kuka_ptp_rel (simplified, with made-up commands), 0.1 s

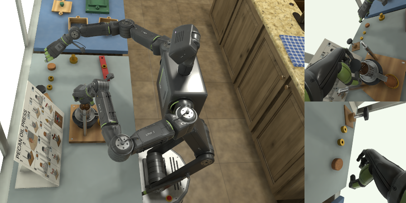R joints 75 52 -82 56 108 -33 -84, 686 -424 84, 55 -31 -78, 50 87 0, 33, tips 15 14 109, 15 80 110, 6 44 74, -10 41 66, -21 39 59. L joints 91 29 -82 108 70 -69 41, 477 -3 200, -1 0 -100, -77 64 1, 28, tips 16 -18 107, 17 -77 108, 6 -45 62, -10 -43 56, -22 -42 51. Torso joints 448. Base. Camera 441 1003 1447, -18 -62 -77, -98 11 15

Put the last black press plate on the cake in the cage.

R: PTP_REL {A1 -0.03, A2 0.02, A3 0.04, A4 -0.01, A5 0.06, A6 -0.01, A7 -0.07}
R: GRIP(32.9)
L: PTP_REL {A1 -1.06, A2 -0.03, A3 -0.57, A4 0.18, A5 -1.39, A6 0.64, A7 0.41}
L: GRIP(13.0)
